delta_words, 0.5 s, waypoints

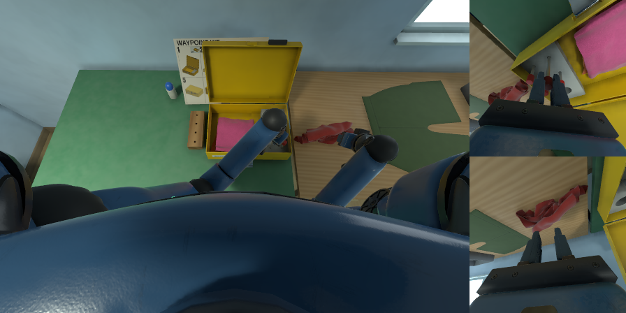R 422 635 314, 17 83 53, -95 0 30, 28. L 164 700 348, 20 96 20, -70 0 71, 17. Base. Head 0 69. Camera 834, 0 93 36, 100 0 0

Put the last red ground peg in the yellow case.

R right 0 L down 10 close 10 B500500500
